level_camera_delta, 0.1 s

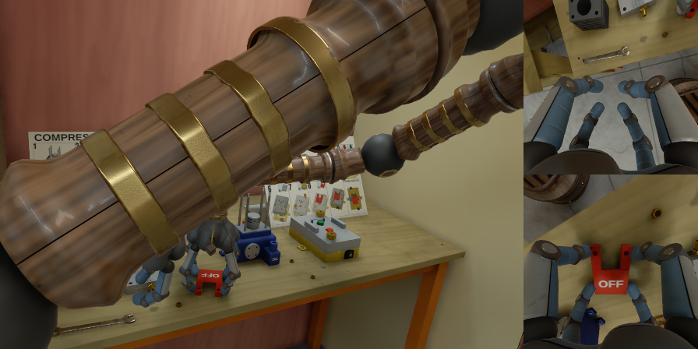R -71 582 923, 0 100 0, -74 0 67, 91, tips 0 -57 178, 53 3 178, 3 54 178, -53 -3 178. L -199 437 650, -33 91 23, 53 -2 85, 43, tips 0 31 178, 31 0 179, 0 -31 179, -31 0 179. Camera 601, 3 29 96, 99 -11 0

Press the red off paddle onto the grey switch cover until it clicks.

R500498500500500500485t500511497i489487497m490487496r511510497 L500500500t500500500i500500500m500500500r500500500
